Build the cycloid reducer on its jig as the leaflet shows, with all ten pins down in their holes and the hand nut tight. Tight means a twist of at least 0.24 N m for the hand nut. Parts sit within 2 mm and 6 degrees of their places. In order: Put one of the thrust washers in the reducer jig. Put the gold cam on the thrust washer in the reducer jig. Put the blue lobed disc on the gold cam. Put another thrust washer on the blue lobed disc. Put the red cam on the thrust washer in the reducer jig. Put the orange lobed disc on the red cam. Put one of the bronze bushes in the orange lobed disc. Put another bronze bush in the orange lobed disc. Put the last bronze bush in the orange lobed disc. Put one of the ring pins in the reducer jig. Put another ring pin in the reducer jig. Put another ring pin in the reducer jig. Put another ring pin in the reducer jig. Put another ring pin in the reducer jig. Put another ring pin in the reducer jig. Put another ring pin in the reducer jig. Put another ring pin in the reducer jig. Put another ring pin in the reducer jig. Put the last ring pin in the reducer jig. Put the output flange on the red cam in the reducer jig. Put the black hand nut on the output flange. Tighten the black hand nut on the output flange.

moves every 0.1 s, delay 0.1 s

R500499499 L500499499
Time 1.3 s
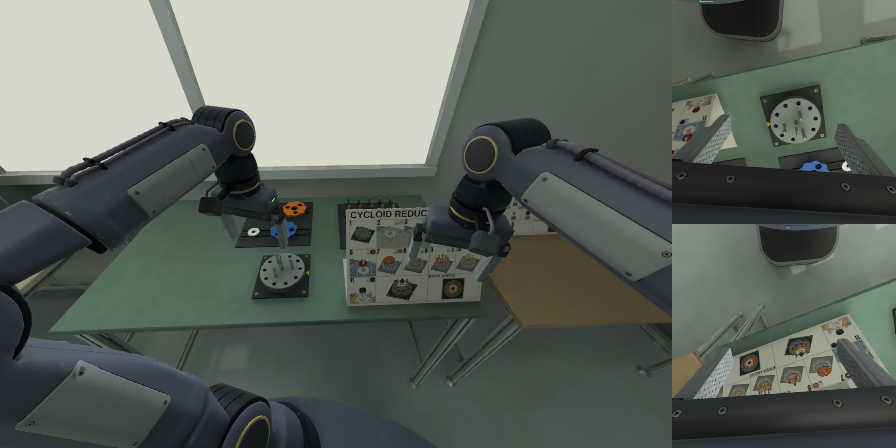C541 R550587320500600500403500525110e577538248 L456588342500600500403500525110e426539270

R500497499 L500497499
R500492499e500492500 L500492498e500492500
R500485498e500483499 L500484498e500483499
R500478498e500479499 L500478499e500479500
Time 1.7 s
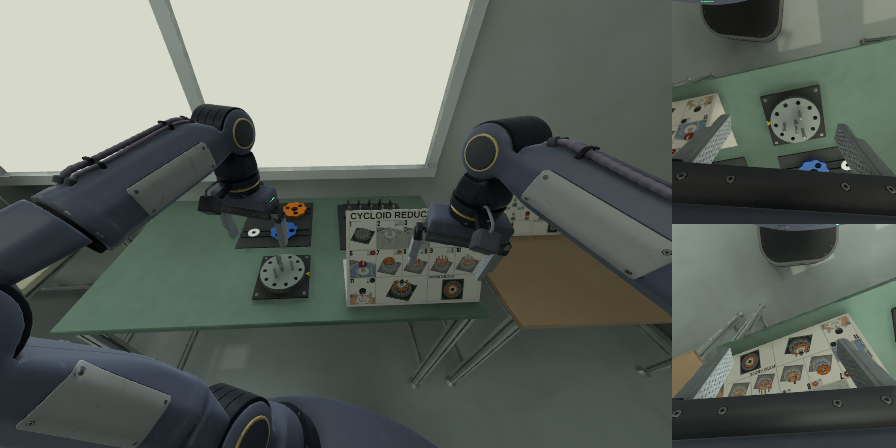C541 R550586320500600500403500525110e577539248 L456588342500600500403500525110e426540270

R500473499e500479501 L500473499e500479501
R500473499e500479501 L500473499e500479501
R500478499e500480500 L500478499e500480500
R500480498e500479500 L500480498e500479500
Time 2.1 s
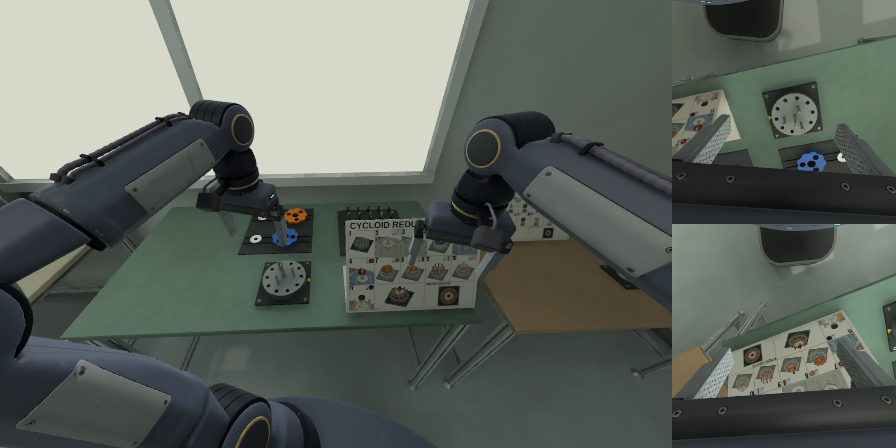C541 R550585320500600500403500525110e577539248 L456586342500600500403500525110e427540270

R500480498e500479500 L500480498e500479500
R500479499e500479500 L500479499e500479500
R500478499e500479500 L500478499e500479500
R500479499e500479500 L500479499e500479500
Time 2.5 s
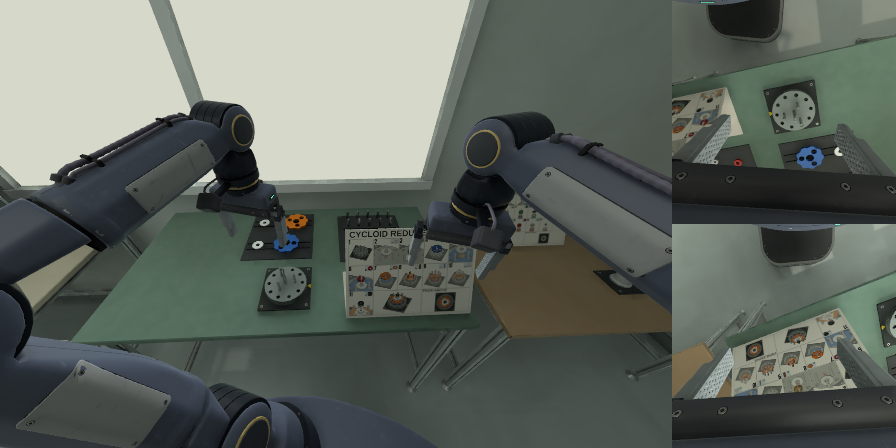C541 R550585320500600500403500525110e577539248 L456587342500600500403500525110e426540270

R500483498e500480499 L500483498e500480499
R500490498e501484499 L500489498e500484499
hold
hold
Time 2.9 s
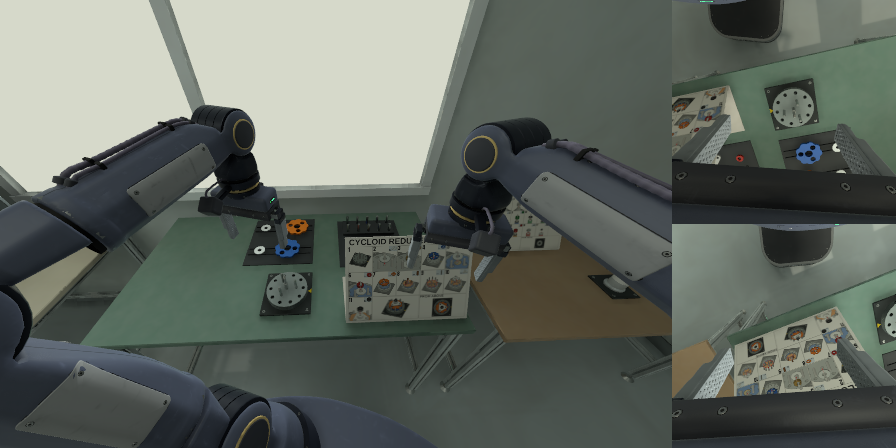C541 R550587320500600500403500525110e577538248 L456588342500600500403500525110e426540270

hold
R500498499 L501499499
hold
B503502502
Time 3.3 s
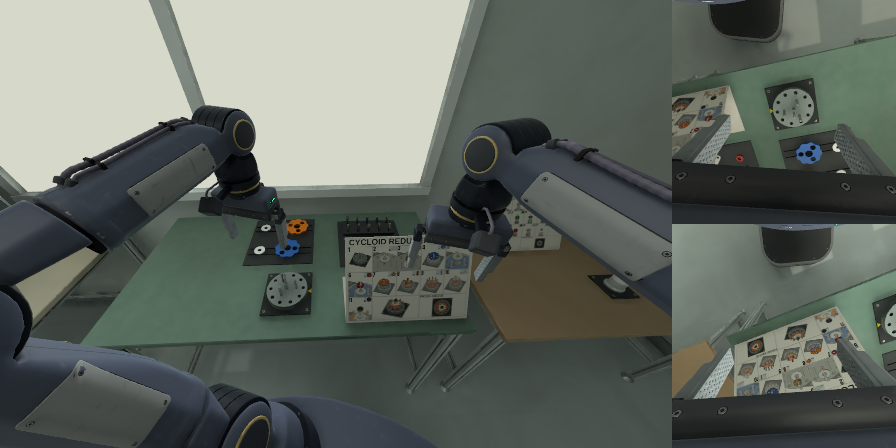C541 R550587320500600500403500525110e578538248 L456588342500600500403500525110e426539270

B511507510
B522514520
B532521530
B541528538
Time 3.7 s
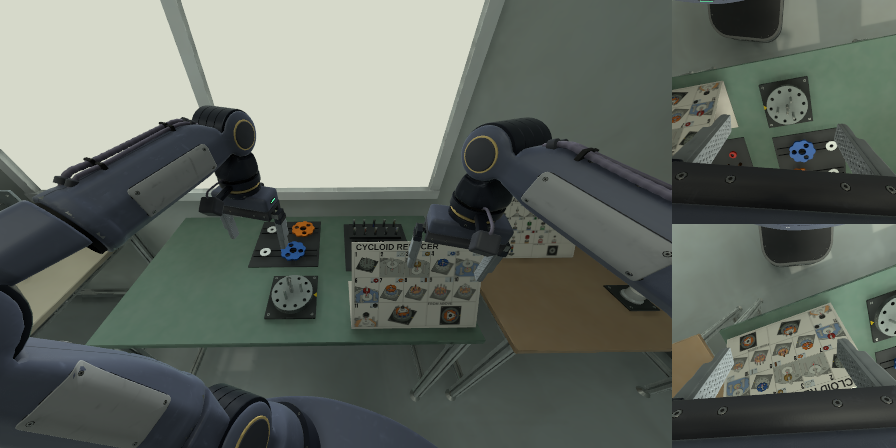C541 R549587321500600500403500525110e577538249 L456588342500600500403500525110e426539271

B547532543
B550534545
B551535547
B547533544
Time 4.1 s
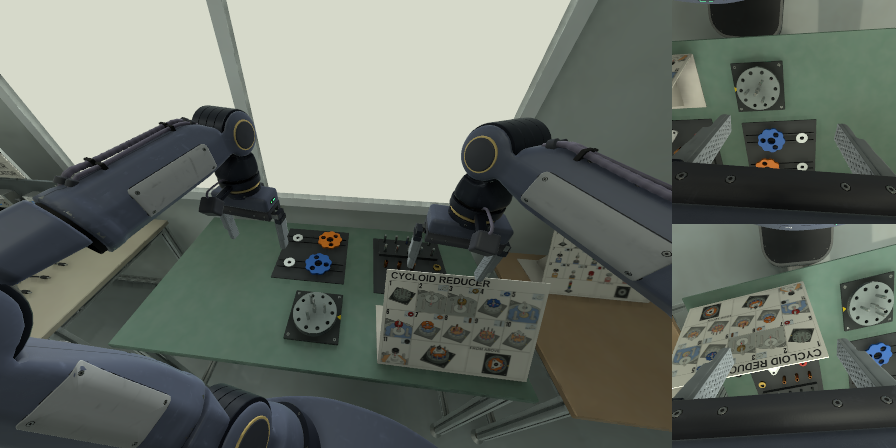C541 R550587320500600500403500525110e578538243 L456588342500600500403500525110e428539268

B542529540
B534523532
B524516522
B512508511
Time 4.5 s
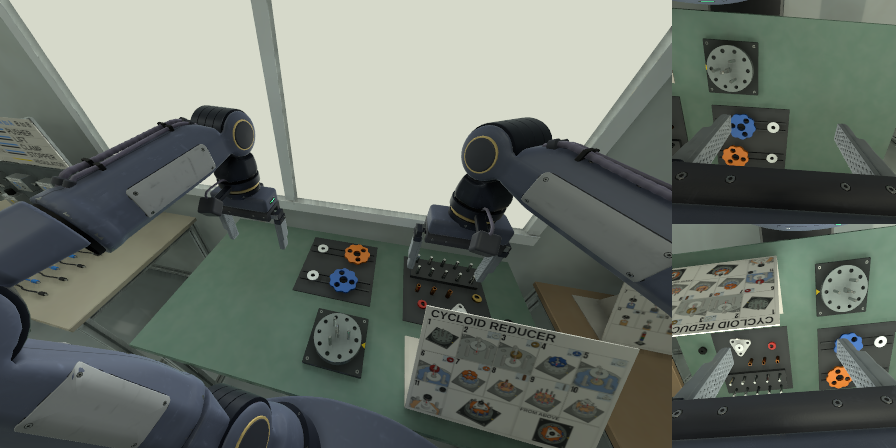C541 R550587320500600500403500525110e579538244 L456589341500600500403501525110e428539267

hold
hold
hold
hold
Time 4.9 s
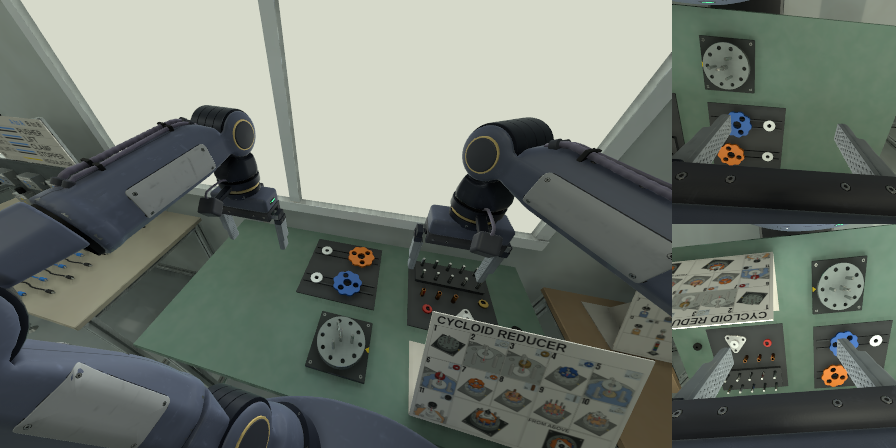C541 R550586320500600500403500525110e577538248 L456588341500600500403500525110e426539270

L499500501
hold
hold
hold
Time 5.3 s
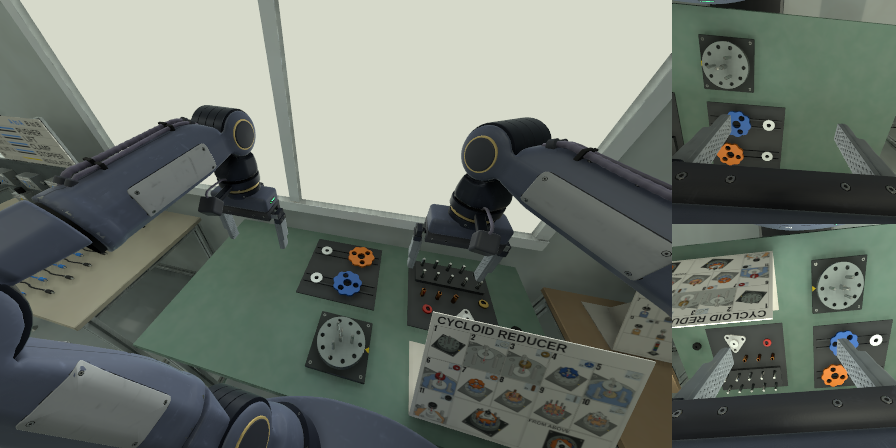C541 R550587320500600500403500525110e578538248 L456588342500600500403500525110e426539270

hold
L500500500500500500460
L502503504500499500460
L505507511501498500460
L508513520501497500500
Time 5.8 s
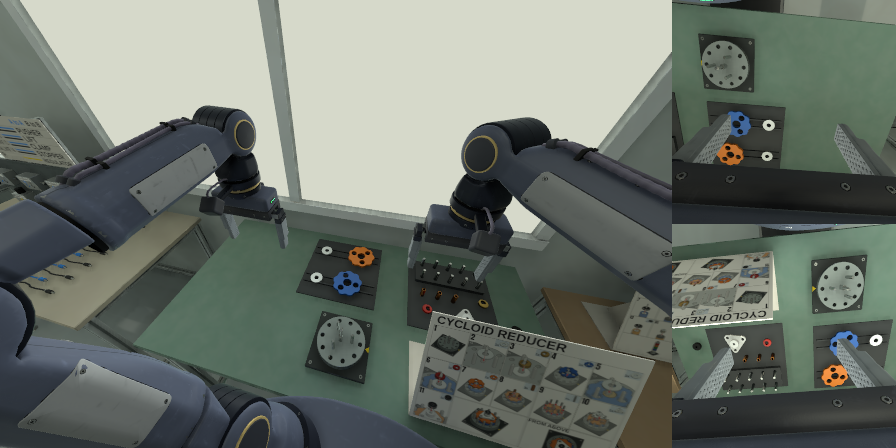C541 R550587320500600500403500525110e578538248 L456589343500600500403500525110e427539271

L511518527502496500460
L513522533502495499471
L515525538503494499500
L516526540503493500500
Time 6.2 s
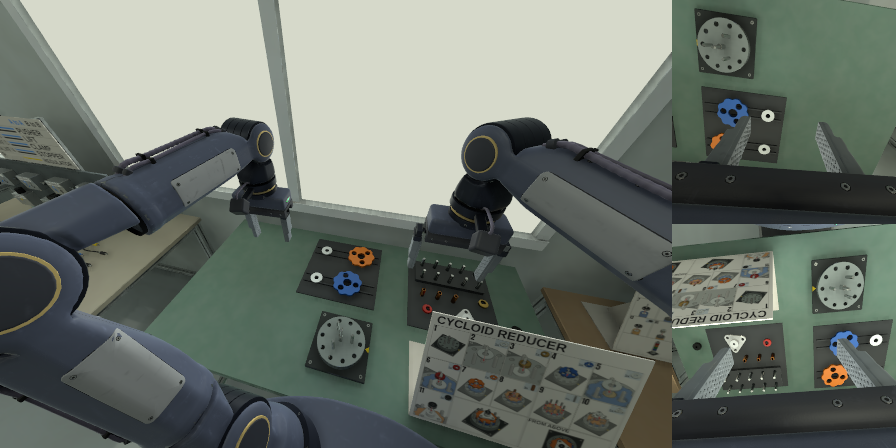C541 R550587320500600500403500525110e577538248 L461597354501600501402500519062e430539281

L516525540503493500500
L517527540503494500500
L516527540503494500500
L516526541503494499500
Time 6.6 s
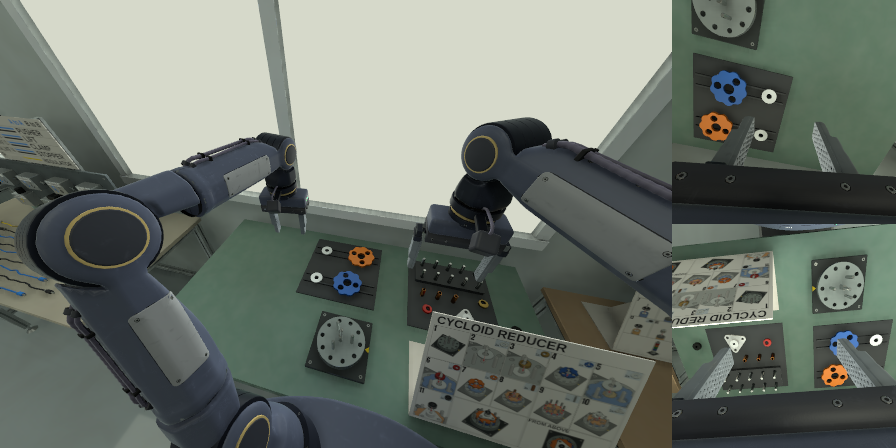C541 R550587320500600500403500525110e577538248 L468608372500600505400500509061e436542298

L516527542503494499500
L516526541503493500500
L517526540503493500500
L517527540503494500500
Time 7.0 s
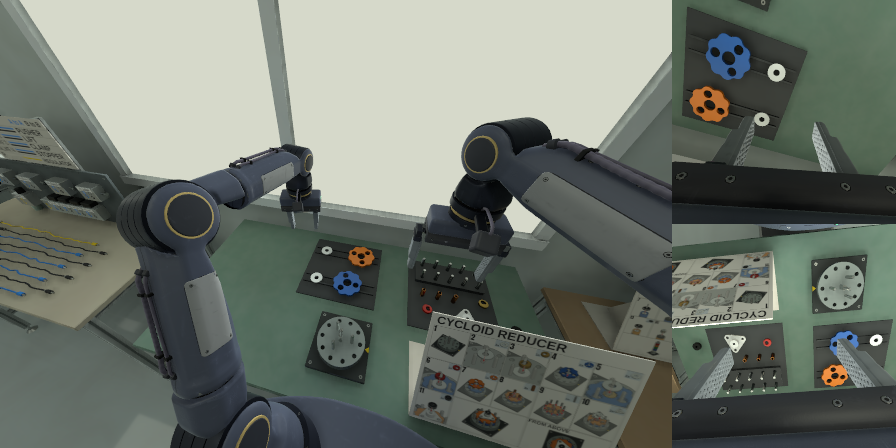C541 R550587320500600500403500525110e578538247 L475620390500600508400500499061e444550314

L515528539503494500500
L514531537503494500500
L514535535503495500500
L512538531503495500500
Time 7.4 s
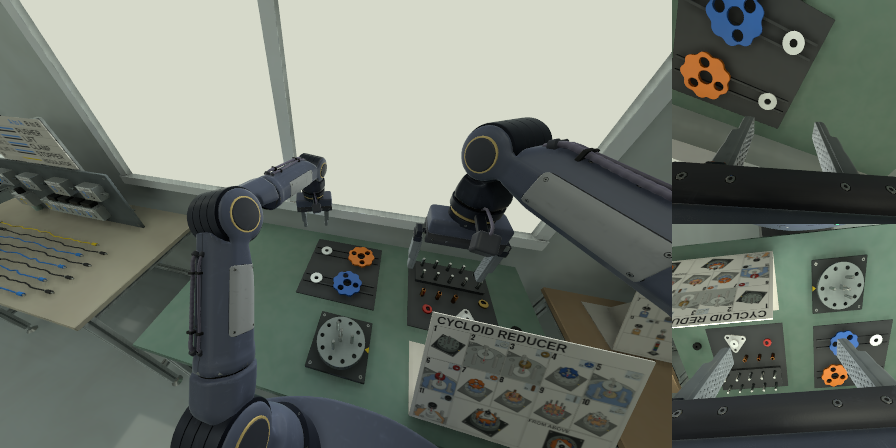C541 R550587320500600500403500525110e577538247 L481633407499599511401500490061e453562329

L510541527503496500500
L509545523502497501500
L507547519502497501500
L505548514502497500500
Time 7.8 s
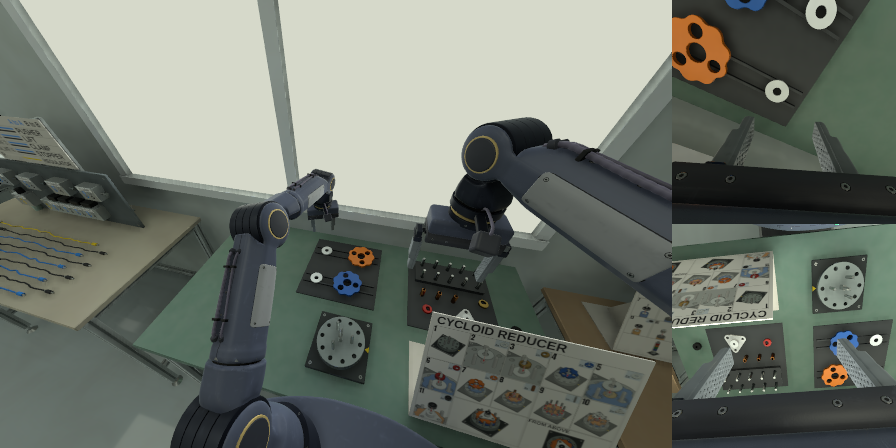C541 R549587320500600500403500525110e577538247 L487654421497599513401499483061e463581342

L504547509
L502544505
L501536502
L500524500
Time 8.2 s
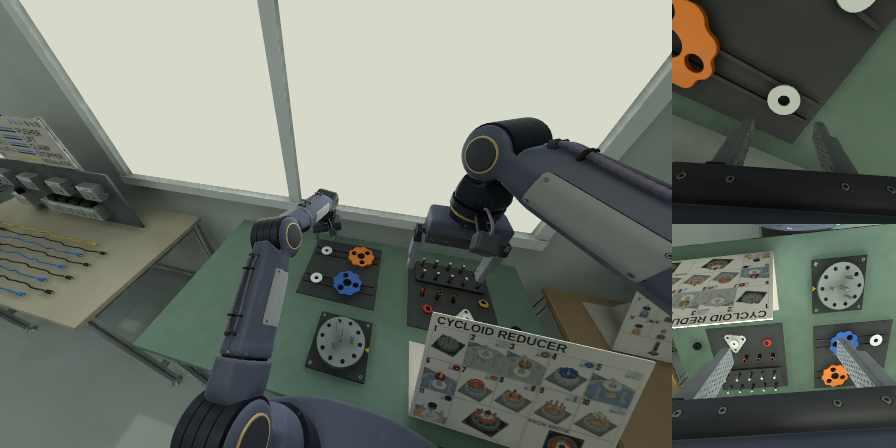C541 R549587320500600500403500525110e577538247 L488673425497599514402500481061e465591345

L500516499
L499508498
hold
hold
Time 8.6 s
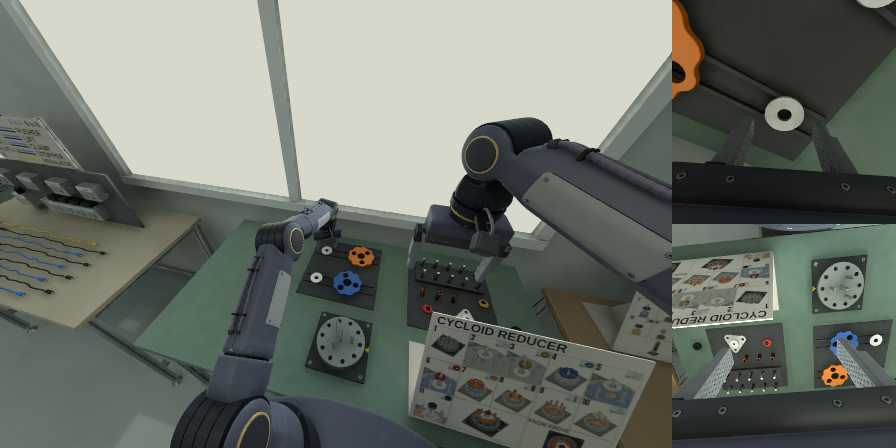C541 R549587320500600500403500525110e577538247 L488681425497599515402500481061e465595347

hold
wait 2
L500498499
L500497499
hold
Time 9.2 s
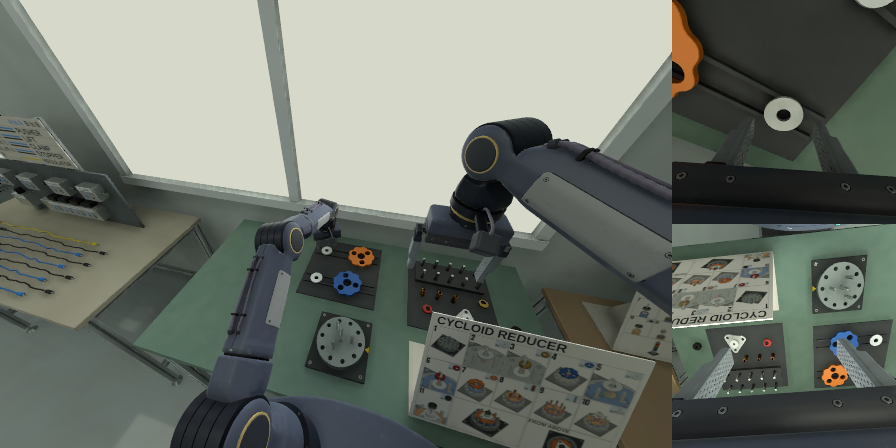C541 R549587320500600500403500525110e577538247 L488680425497599515402500481061e465595347

hold
hold
L500504499
L500509499
L500511499
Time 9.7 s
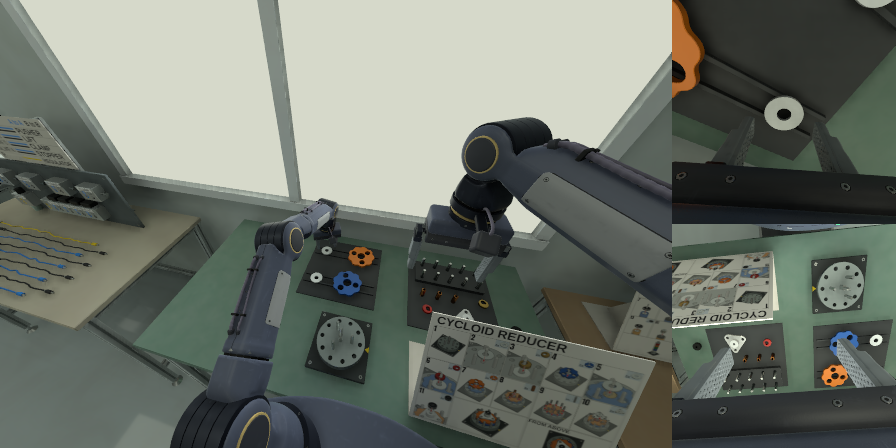C541 R549587320500600500403500525110e577538247 L488681425497599515402500481061e465595347

L500511499500499500500
L500510498
L500508499
hold
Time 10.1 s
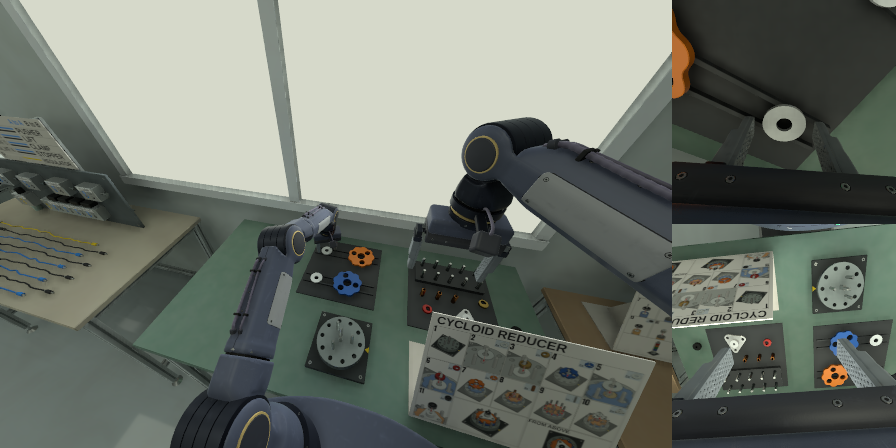C541 R549587320500600500403500525110e577538247 L488686425497599515402500480061e466598348

hold
L500499499
L500499498500500500460
L500499498500500500460
L500499499500500500460
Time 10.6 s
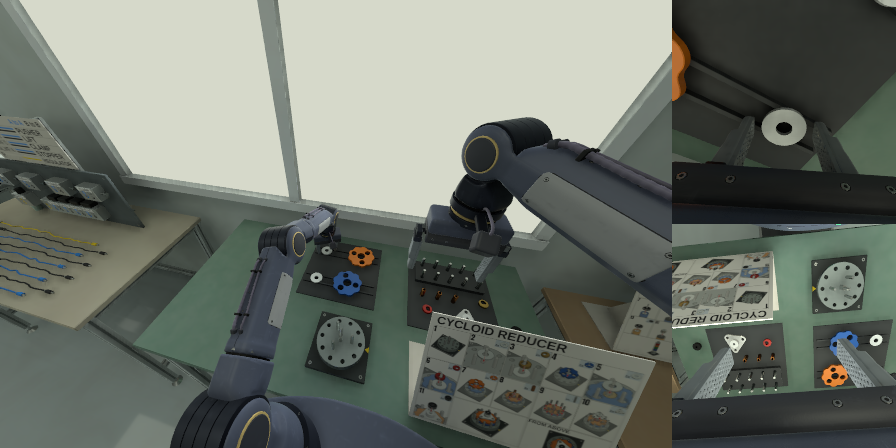C541 R549587320500600500403500525110e577538247 L488687425497599515402500480061e466599348

hold
L500499499500500500460
L500499499500500500490
L500499499500500500490
L500499499501500500490
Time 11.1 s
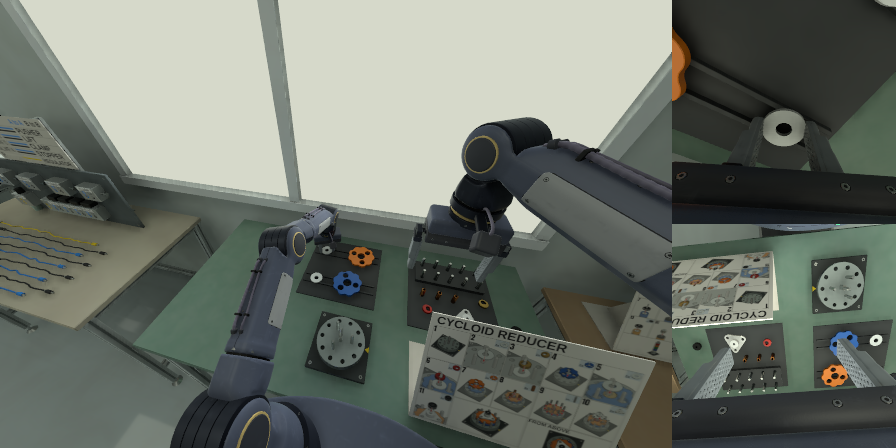C541 R549587320500600500403500525110e577538247 L488687425497599514402500480043e466599348

hold
hold
hold
hold
R505503501500500500460 L499492498
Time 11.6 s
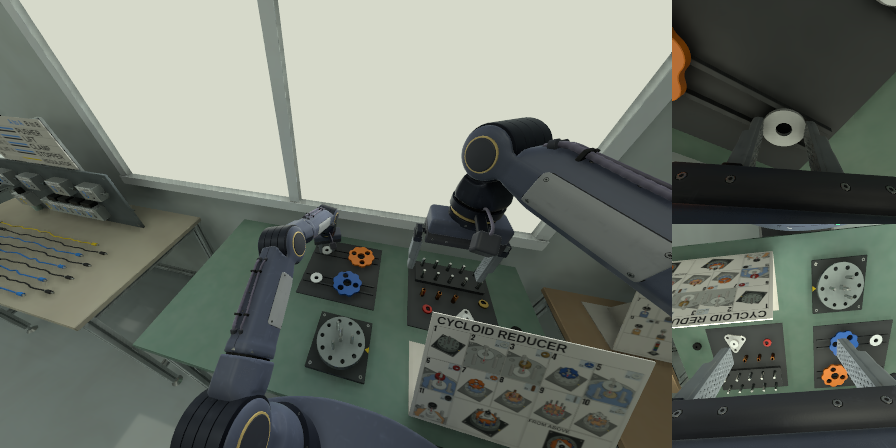C541 R549587320500600500403500525110e577538247 L488687425497599515402500480043e466598348

R512508505500500500460 L500485496
R521514509500500500460 L501482490500497500500
R528519512 L502483482499494500500
R534524515500499500460 L504485474499492500500e496472490
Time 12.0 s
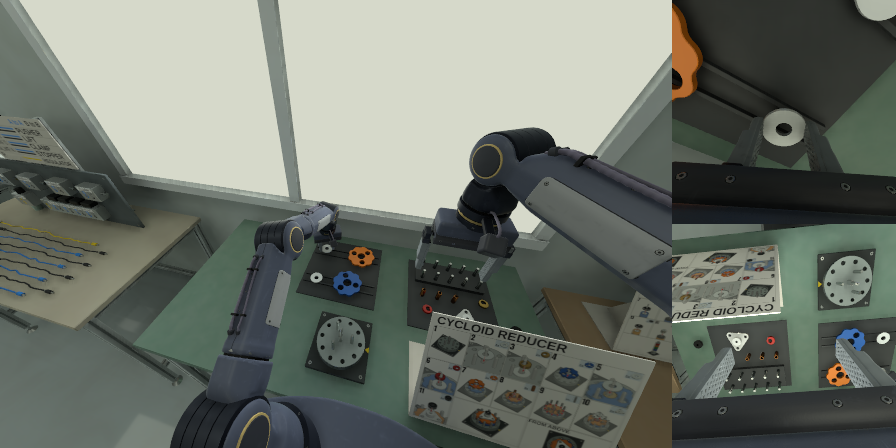C541 R558593324500600500403500525093e578538248 L489681421496599515403500476043e465590345

R539527517501499500460 L505487467500490500500
R541528518501499500466 L506488459500487500500
R541527518 L507487453500485500500
R541528519 L507486451499484500500
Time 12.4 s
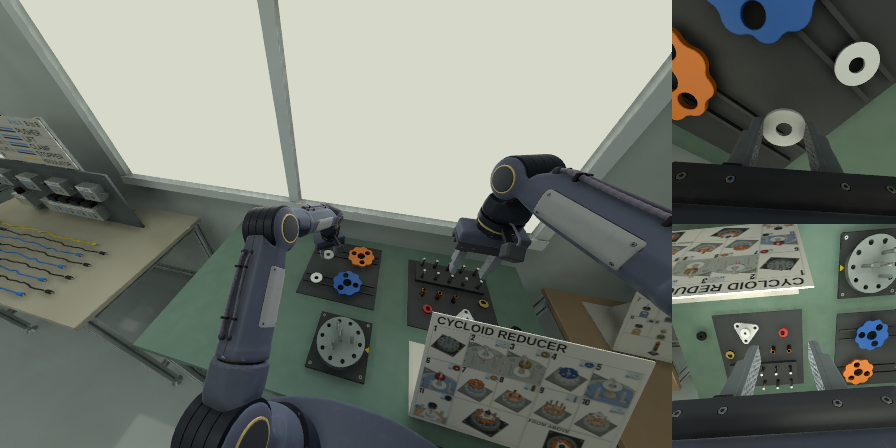C541 R573603331500600500403500524045e579539252 L491676407494599514408500461043e465578340

R542528519 L507486450499483500500
R540527519501499499500 L507487451499484500500
R541528519 L507486449500484500500
R542528519 L507486449500483501500
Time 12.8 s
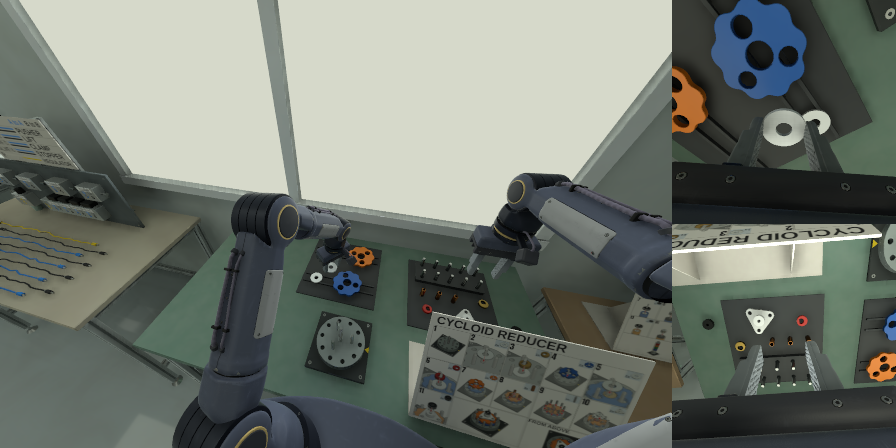C541 R591616340500600500403500523045e582542262 L494671386491599512420500440043e468563329

R541528519500499500500 L507487450499483501500
R540529519 L507487450499484500500
R539530519 L507486450499484500500
R537532518501499499500 L507486450499484500500
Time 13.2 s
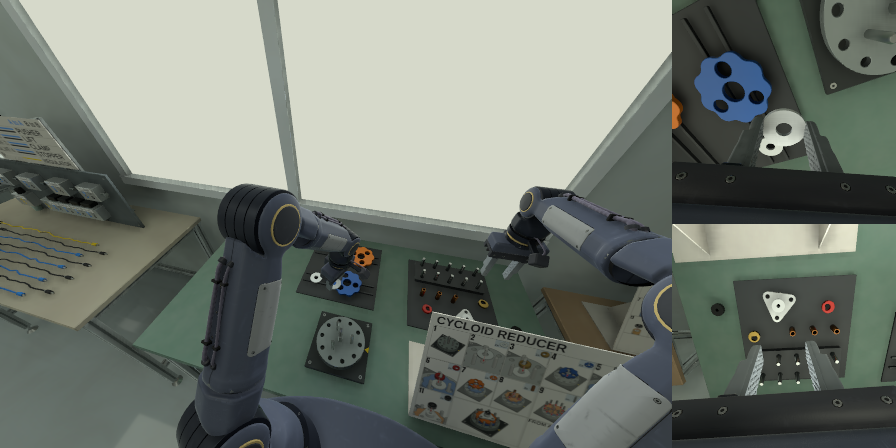C541 R609629348499600499402500522045e587549274 L497665364488599509437500422043e471552316

R535535517 L507487450499484500500e500483473
R531539516 L507487450500484500500e498485473
R526542514501500500500 L506487453500484500500
R522545511 L505489458499486500500
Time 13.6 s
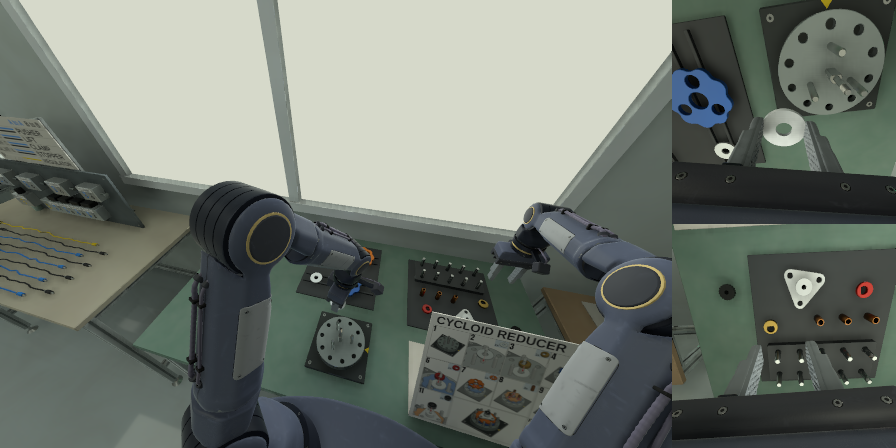C541 R624645356500600499402500521045e594560286 L501659343486599506457500410043e471544303

R518548509 L504491464499488500500
R512549507 L503499473499491500500
R508550505 L502506478500493500500
R504543503 L501511487500496500500
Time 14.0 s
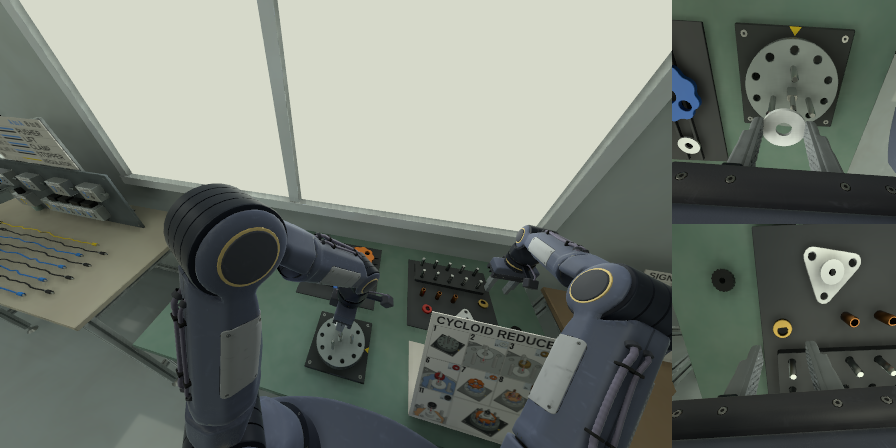C541 R631667359499600499402500521045e600573295 L503657329486599503473499404043e471540294

R501536501 L500511495
R500525500 L499507499
R499515500 L499502499
R499507499
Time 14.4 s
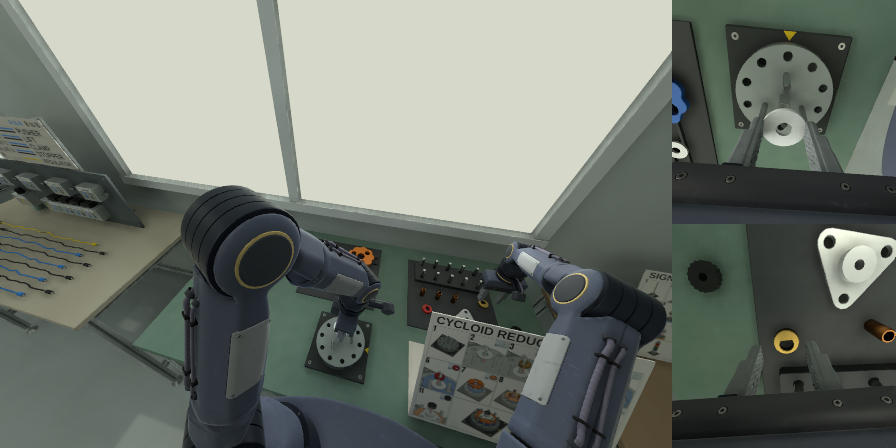C541 R632681360500600500402500521045e602582299 L503661327486599503476499403043e474541295

hold
hold
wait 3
R497497499 L498500500
hold
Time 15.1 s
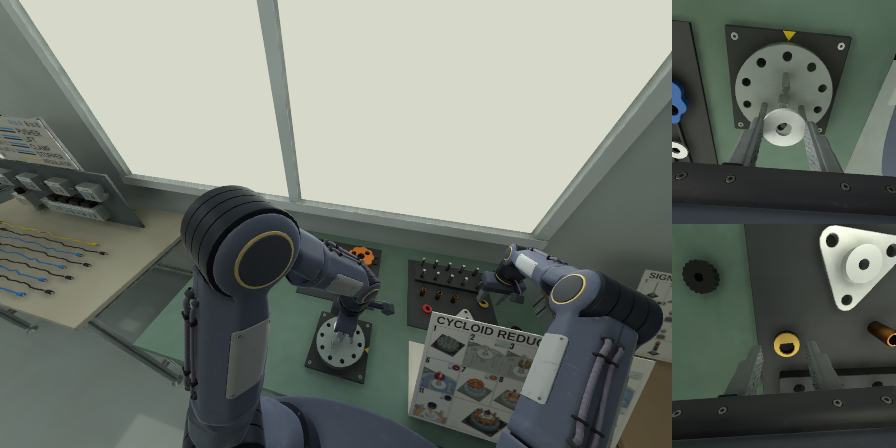C541 R632682360500600500402500521045e602583300 L503661327486599503475499403043e474541295

hold
R499499499500499500500 L499500499
hold
L499500499
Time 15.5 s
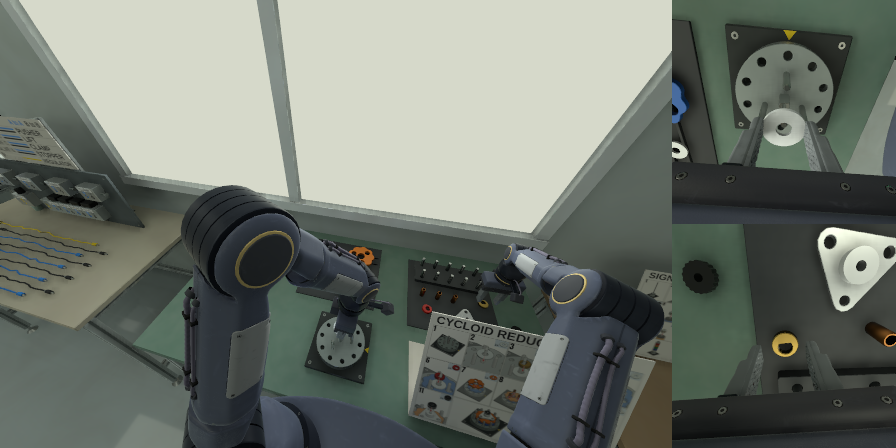C541 R632682360500600500402500520045e602583300 L503661327486599503475499403043e474541295

L498504499
L497510499
L497518500
L498523500
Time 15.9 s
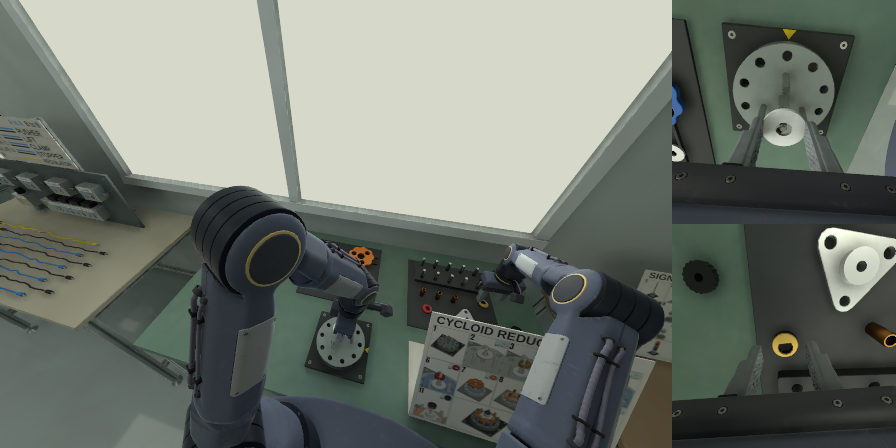C541 R632682360500600500402500520045e602583300 L502665327485599503475499403043e476542296

L499523499500500500500
L500519499
L499514499
L499512499
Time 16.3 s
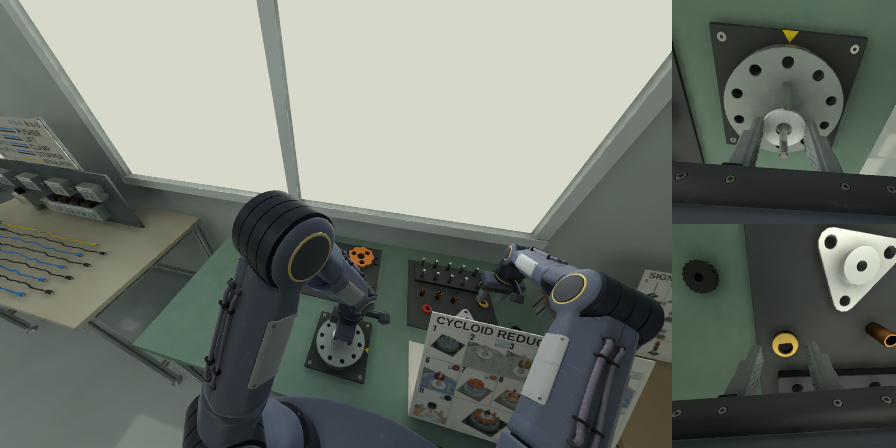C541 R632682360500600500402500520045e602583299 L502674327485599503475499403043e483546300

L499513499
L499515500
L499513500
L499509499
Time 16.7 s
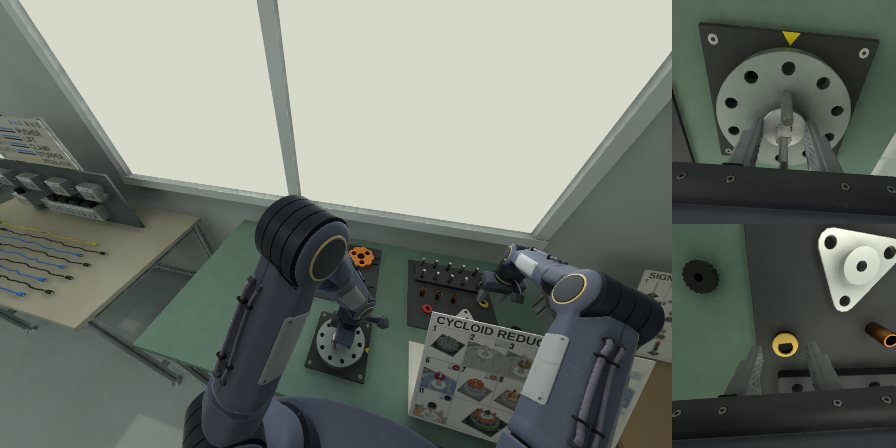C541 R632682360500600500402500520045e602583299 L502680327485599503475499403043e488550303

L499504499
hold
hold
L499500500500500500512
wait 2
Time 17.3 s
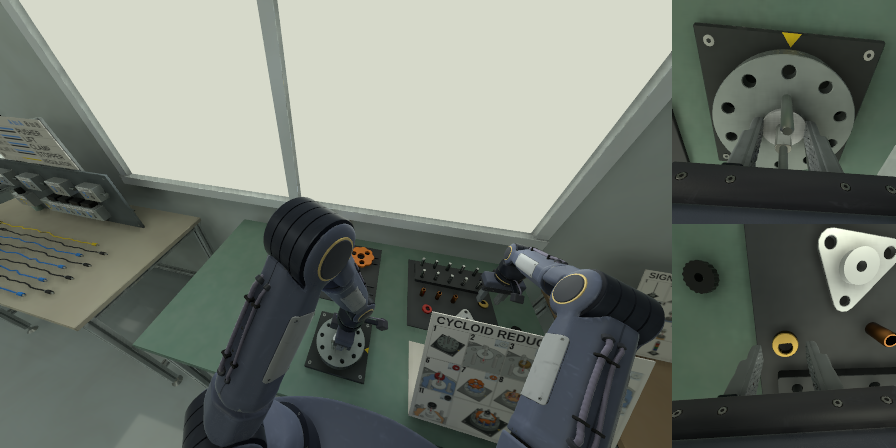C541 R632682360500600500402500520045e602583299 L502682327485599503475499403043e490551304

L499500499
hold
hold
R499500499 L499498499
R499503500 L499492499
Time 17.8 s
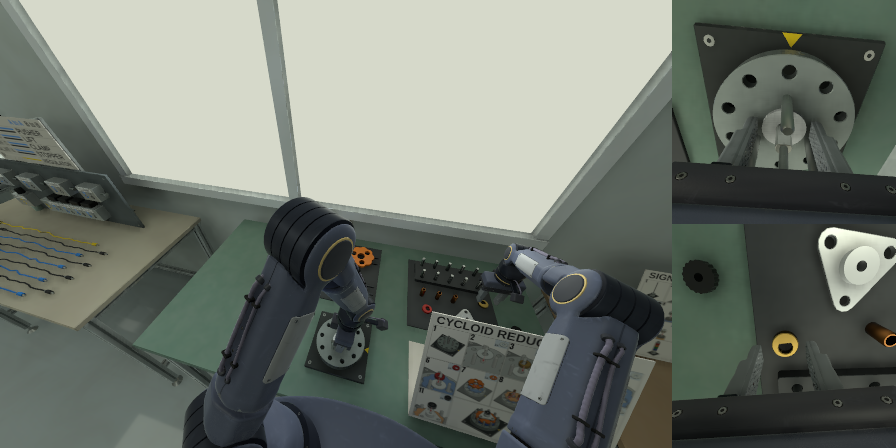C541 R632682360500600500402500520045e602583299 L502682327485599503476499403055e490551304

R498508500 L499484499
R498510499 L499473499
R499511499 L499464500e471482487
R499509499 L498461500
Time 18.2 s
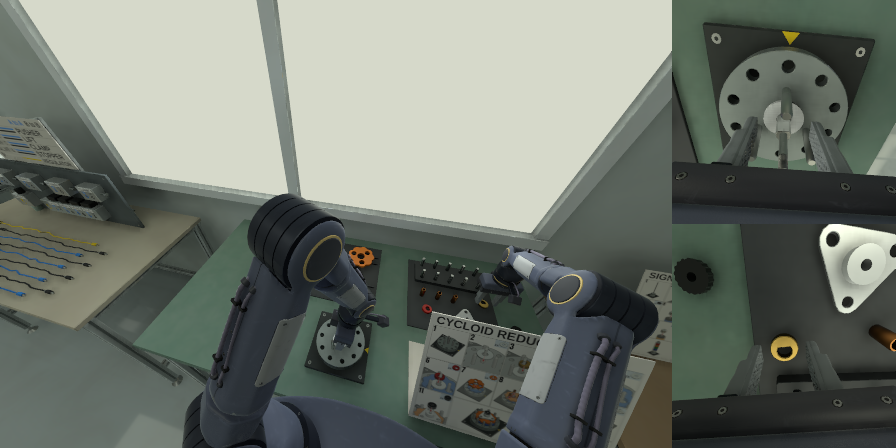C541 R632685360500600500402500520045e602584300 L502675327485599503476499403055e485547301

R499507500500500499460 L496464500500501500506
R499504500500500499460 L491473502500504499500
R499501500501500500460 L485481504499508499500
L478489506499512499500
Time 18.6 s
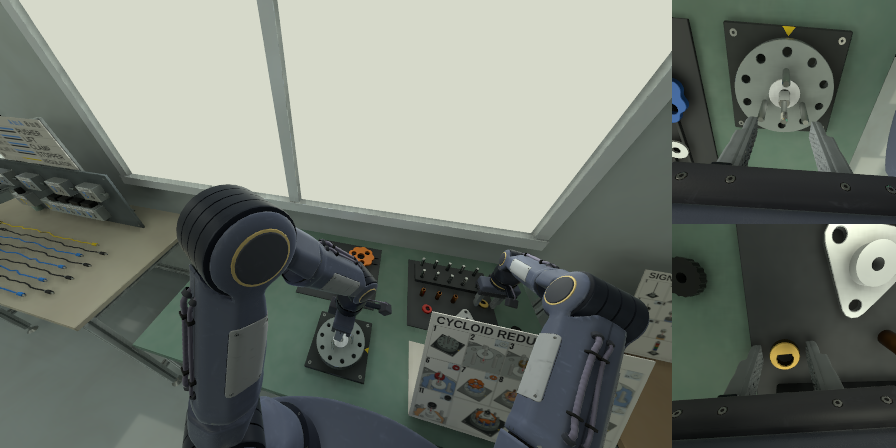C541 R632689360500600500402500520045e603587302 L501660328486599503473499404055e472540295

L474492507499514498500
R498499499500500500469 L470493509499516498500
L467493510499518498500
L466494510499519498500
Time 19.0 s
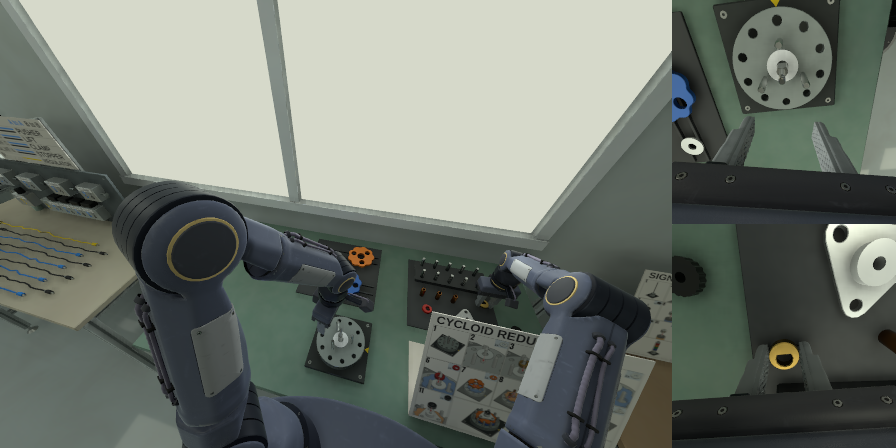C541 R632689360500600500402500520031e603586301 L489656332490599504451499413061e455538293

L466494509499519498500
L467493509499518498500
L467493510498518498500
L468493509498518499500
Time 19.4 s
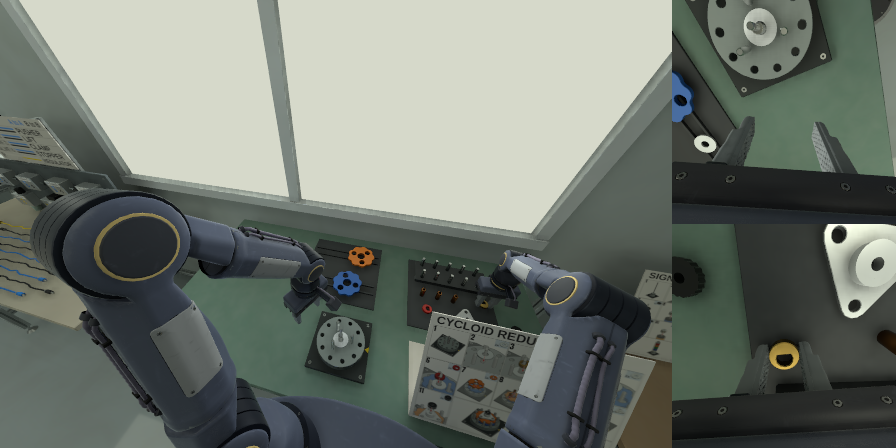C541 R632689360500600500402500520031e603586301 L476654336495600505431500428061e445538291

L467493510498518499500
L467493510498519499500
L468493509498518499500
L472494508498516499500
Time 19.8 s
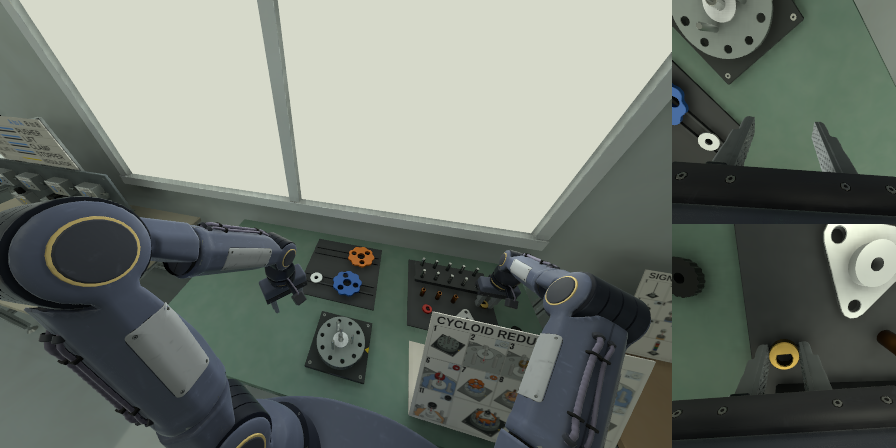C541 R632689360500600500402500520031e603587301 L462651340498600502414500449061e437539288

L477495506498513499500
L484496505499509500500
L489498503500506500500
R500499499 L495499501500503500500
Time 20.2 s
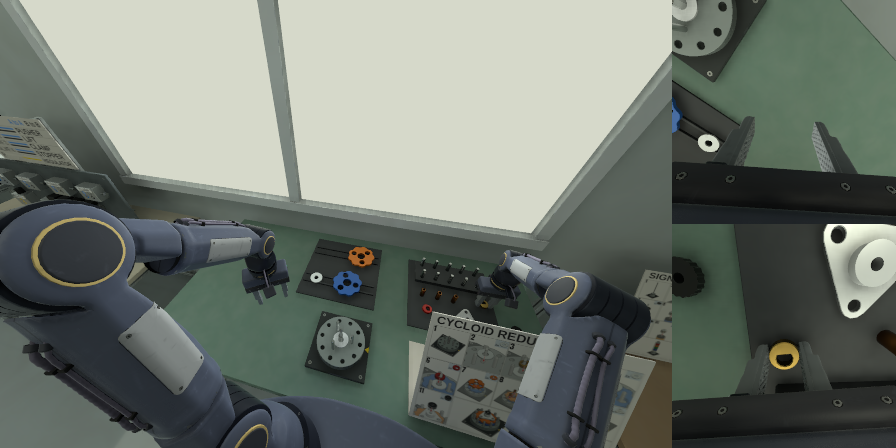C541 R632689360500600500402500520031e603587301 L452649343500600500405500467061e434539286

L498499499
hold
hold
hold
hold
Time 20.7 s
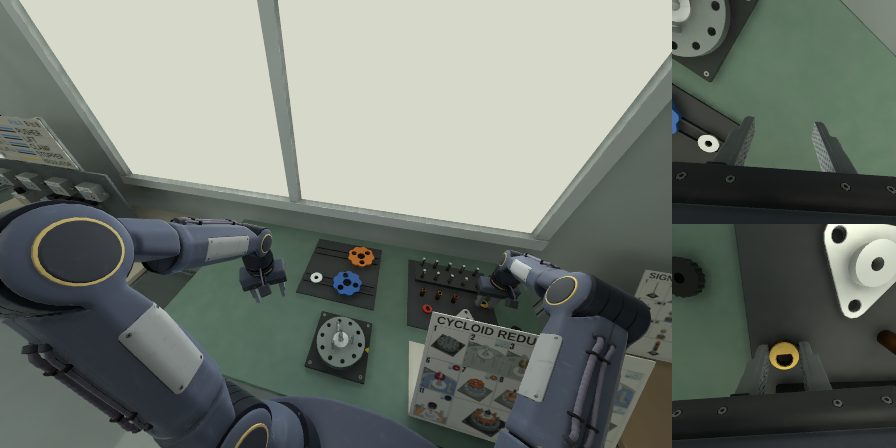C541 R632689360500600500402500520031e603587301 L451649344500600500405500470061e434539286

hold
R500499499 L500500499
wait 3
R500492499
R499483499
R496473499500499500500
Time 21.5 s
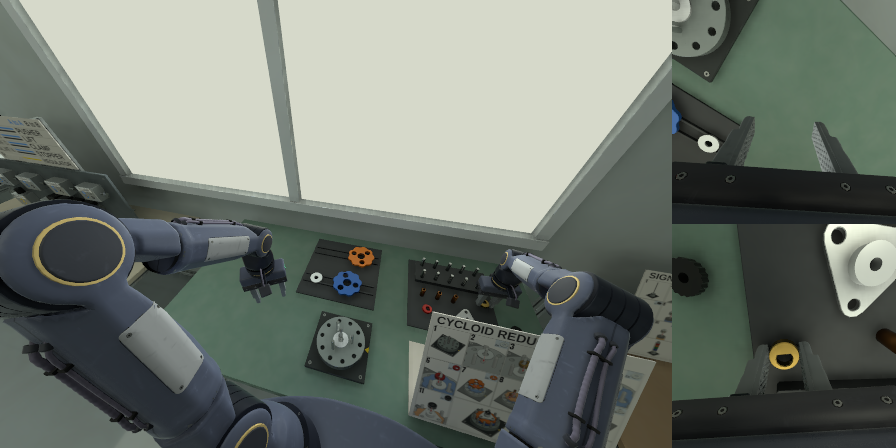C541 R632687360500600501402500520031e603586301 L451649344500600500405500470061e434539286

R491466499500498500500
R480463499500494500500
R469465498499490500500
R459473498499487500500
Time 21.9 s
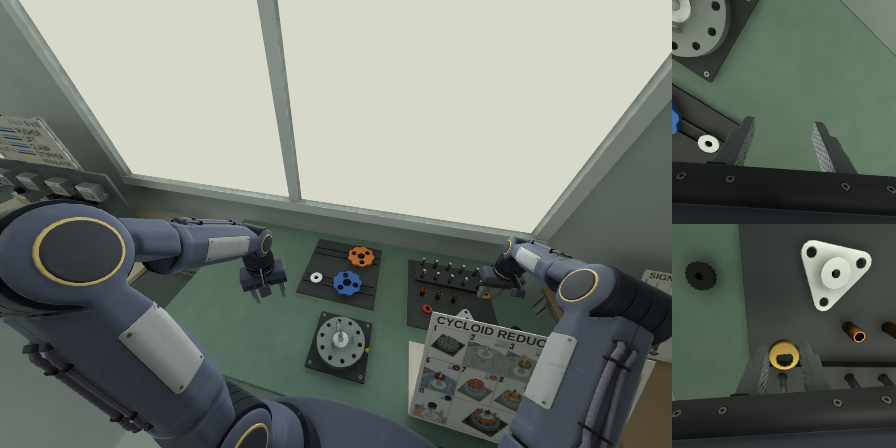C541 R626673360500600501401500514031e600577297 L451649344500600500405500470061e434539286

R452482498500485500500
R449489497500484500500 L500499499
R449493497500484500500
R449494498500484500500
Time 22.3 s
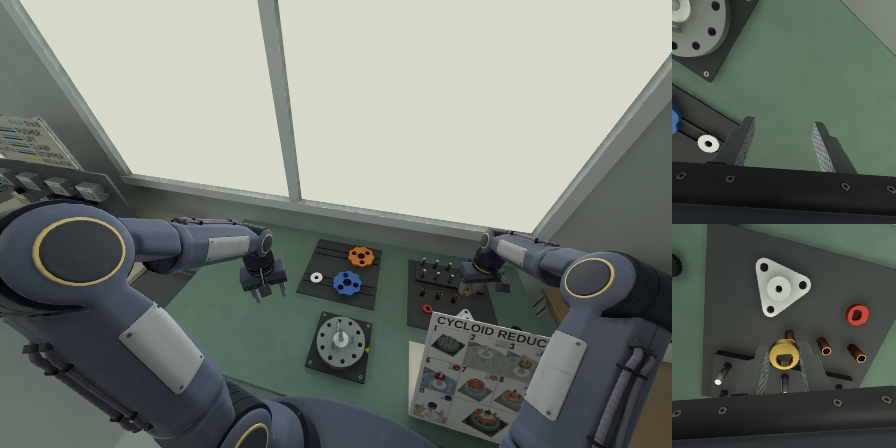C541 R606666359500600500400500491031e593566294 L451649344500600500405500470061e434539286

R447493498500483500500
R447493497500483500500
R447493496499483501500
R448494495499483501500
